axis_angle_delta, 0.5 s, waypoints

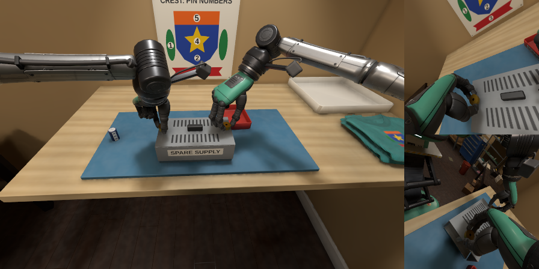R 531 -97 105, 1 -1 -100, -37 93 -1, 18, tips 17 30 124, 23 63 124, 6 64 125, -10 42 57, -22 41 51. L 531 85 103, 0 -1 -100, -92 -39 1, 18, tips 14 -31 124, 24 -65 125, 6 -62 125, -10 -42 56, -22 -42 51. Base. Head -3 33. Camera 149 -5 393, 76 -4 -65, -5 -100 1

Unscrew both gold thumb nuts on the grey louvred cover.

right position: 0.0 0.2 0.1; rotation: 0.01 0.02 1.00 31.5; gripper: 1.8; thumb: 0.0 -0.1 0.0; index: 0.0 0.1 0.0; middle: 0.0 0.0 0.0; ring: 0.0 0.0 0.0; little: 0.0 0.0 0.0
left position: 0.2 0.0 -0.2; rotation: 0.02 0.00 1.00 31.4; gripper: 1.8; thumb: 0.0 0.1 0.0; index: 0.0 0.0 0.0; middle: 0.0 -0.1 0.0; ring: -0.1 0.0 0.0; little: 0.0 0.0 0.0
base: 0.0 0.0 0.0
